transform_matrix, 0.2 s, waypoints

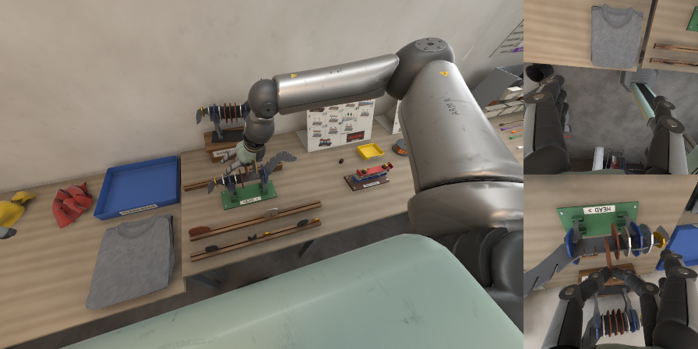R 544 -83 254, 33 13 -94, -2 99 12, 0, tips 0 -8 144, 23 78 145, 0 8 146, -23 82 144. L 340 446 460, 0 0 -100, 0 -100 0, 126, tips 0 76 145, 23 -74 147, 0 -74 147, -23 -74 147. Base. Head -16 53. Camera 125 -19 753, 57 -17 -80, -28 -96 0
right matrix: -0.944 -0.023 0.330 0.544 0.020 0.992 0.125 -0.083 -0.330 0.125 -0.936 0.254; gripper: 0.000; thumb: 0.000 -0.008 0.144; index: 0.023 0.078 0.145; middle: 0.000 0.008 0.146; ring: -0.023 0.082 0.144
left matrix: 1.000 0.000 -0.002 0.340 0.000 -1.000 -0.002 0.446 -0.002 0.002 -1.000 0.460; gripper: 0.126; thumb: 0.000 0.076 0.145; index: 0.023 -0.074 0.147; middle: 0.000 -0.074 0.147; ring: -0.023 -0.074 0.147
base: 0.000 0.000 0.000
head: -0.281 0.931

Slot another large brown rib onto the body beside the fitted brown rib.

right matrix: -0.944 -0.023 0.330 0.543 0.020 0.992 0.125 -0.083 -0.331 0.125 -0.935 0.248; thumb: 0.000 0.006 0.137; middle: 0.000 -0.012 0.135
left matrix: 1.000 0.000 -0.003 0.340 0.000 -1.000 -0.002 0.446 -0.003 0.002 -1.000 0.460
head: -0.279 0.930
